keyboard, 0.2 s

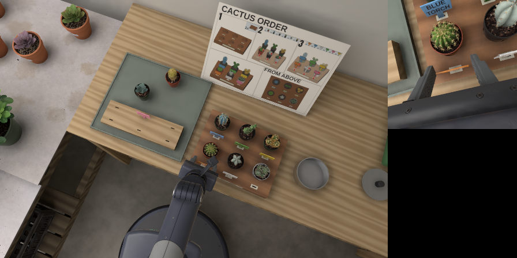R 34 983 149, 22 83 50, 91 0 -40, 62. Base. Camera 1048, 0 96 27, 100 0 0

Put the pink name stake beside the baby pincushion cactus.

-
